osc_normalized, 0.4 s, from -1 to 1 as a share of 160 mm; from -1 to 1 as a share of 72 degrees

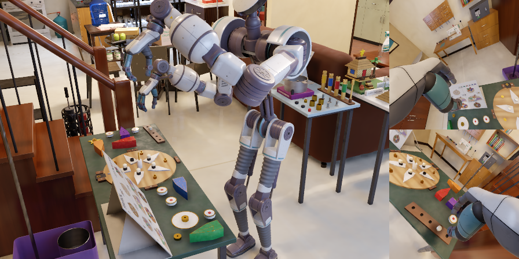R 322 -555 957, 0 0 -100, 100 -3 0, 38, tips 21 29 153, 30 87 154, 6 87 154. L 694 6 1371, -1 0 -100, -100 0 1, 50, tips 22 -23 153, 30 -93 155, 6 -93 154. Camera 1435 1262 1819, -56 -70 -43, -77 64 -3

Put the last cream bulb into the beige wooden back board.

[0.007, 0.029, -0.388, 0.000, 0.000, 0.000, 0.36, 0.000, 0.000, 0.000, 0.000, 0.000, 0.000, 0.000, 0.000, 0.000, 0.000, 0.000, 0.000, 0.000, 0.000, 0.000, 0.15, 0.000, 0.000, 0.000, 0.000, 0.000, 0.000, 0.000, 0.000, 0.000]
